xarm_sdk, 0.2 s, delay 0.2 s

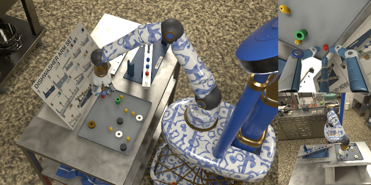R 535 55 51, -1 0 -100, 100 3 -1, 28, tips 0 -22 146, 19 11 146, -19 11 147. Base. Camera 82 837 1360, 18 -53 -83, -93 -37 3
arm.set_servo_cartesian([535.2, 55.0, 50.6, -179.6, -0.1, 91.9])
arm.set_gripper_position(167)
arm.move_thumb(0.0, -21.8, 146.4)
arm.move_index(19.1, 11.2, 146.3)
arm.move_middle(-19.0, 10.9, 146.6)
base.move(0.0, 0.0, 0.0)

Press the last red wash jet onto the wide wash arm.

arm.set_servo_cartesian([536.3, 54.6, 24.2, -179.6, -0.1, 91.9])
arm.set_gripper_position(166)
arm.move_thumb(0.0, -22.1, 146.2)
arm.move_index(19.2, 11.4, 146.2)
arm.move_middle(-18.7, 11.2, 147.1)
